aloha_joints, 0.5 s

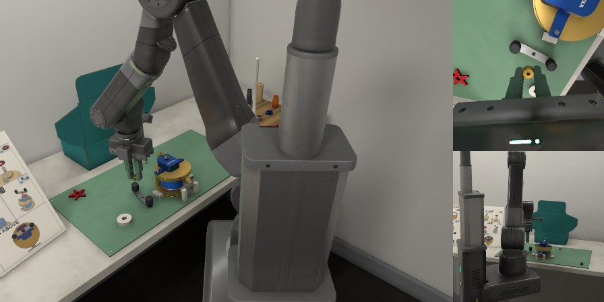R joints -64 35 102 0 42 -99, 302 344 90, 0 0 -100, -31 -95 0, 16. Torso joints 419. Base. Camera -548 95 703, 85 -1 -53, 0 -100 2
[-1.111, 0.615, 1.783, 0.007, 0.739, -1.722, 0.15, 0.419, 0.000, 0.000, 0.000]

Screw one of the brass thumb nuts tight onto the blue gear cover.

[-0.992, 0.524, 1.828, -0.005, 0.786, -2.701, 0.07, 0.419, 0.000, 0.000, 0.000]
